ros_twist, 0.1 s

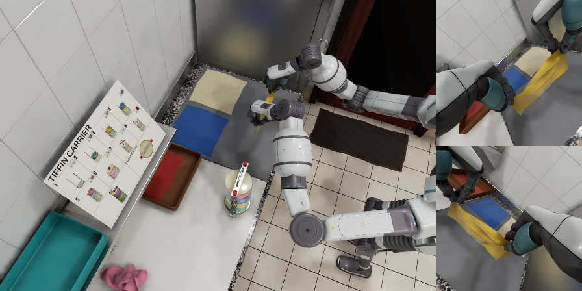R 813 -193 238, 9 1 -100, 96 26 9, 0, tips 21 47 154, 30 63 155, 6 61 155. L 810 5 234, 9 0 -100, -96 26 -9, 0, tips 21 -48 152, 31 -62 155, 7 -60 153. Base. Camera 622 895 1519, 20 -47 -86, -92 -40 0

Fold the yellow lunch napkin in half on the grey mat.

right_twist: {linear: {x: -0.062, y: -0.063, z: -0.109}, angular: {x: 0.02, y: 0.04, z: -0.11}}
right_gripper: {position: 0.000}
right_thumb: {thumb_x: 0.000, thumb_y: 0.000, thumb_z: 0.000}
right_index: {index_x: 0.000, index_y: 0.000, index_z: 0.000}
right_middle: {middle_x: 0.000, middle_y: 0.000, middle_z: 0.000}
left_twist: {linear: {x: -0.061, y: -0.062, z: -0.107}, angular: {x: 0.00, y: 0.03, z: 0.07}}
left_gripper: {position: 0.000}
left_thumb: {thumb_x: 0.000, thumb_y: 0.000, thumb_z: 0.000}
left_index: {index_x: 0.000, index_y: 0.000, index_z: 0.000}
left_middle: {middle_x: 0.000, middle_y: 0.000, middle_z: 0.000}
cmd_vel: {linear: {x: 0.000, y: 0.000}, angular: {z: 0.00}}
